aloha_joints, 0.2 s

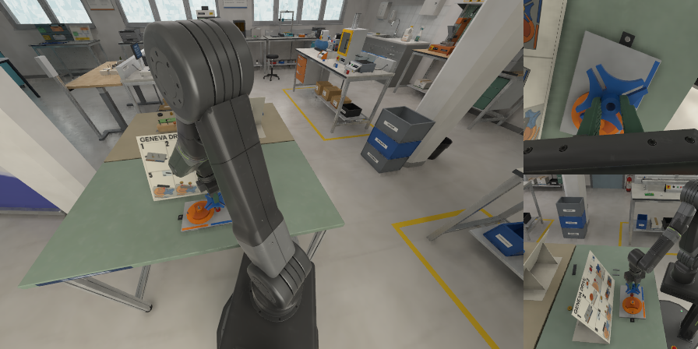R joints -58 28 106 0 46 -79, 317 291 101, 0 0 -100, -68 -73 0, 25. Torso joints 480. Base. Camera -89 17 675, 70 13 -70, 19 -98 0
[-1.017, 0.493, 1.853, -0.003, 0.797, -1.373, 0.22, 0.480, 0.000, 0.000, 0.000]

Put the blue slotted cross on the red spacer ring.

[-1.017, 0.513, 1.858, -0.003, 0.772, -1.373, 0.00, 0.480, 0.000, 0.000, 0.000]
